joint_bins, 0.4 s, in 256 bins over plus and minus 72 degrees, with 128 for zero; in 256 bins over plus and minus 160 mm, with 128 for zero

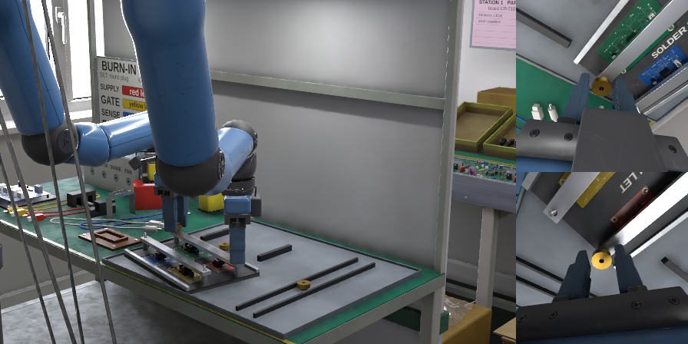R joints -33 18 74 0 -92 77, 469 37 59, 0 0 -100, 69 73 0, 34. L joints 7 12 82 0 -94 -77, 510 268 58, 0 0 -100, -94 -34 0, 34. Torso joints 830. Base. Camera -534 -978 572, 70 67 -24, 69 -72 0

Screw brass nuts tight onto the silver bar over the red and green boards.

129 128 128 129 128 37 92 128 128 128 128 128 219 92 128 128 128 128
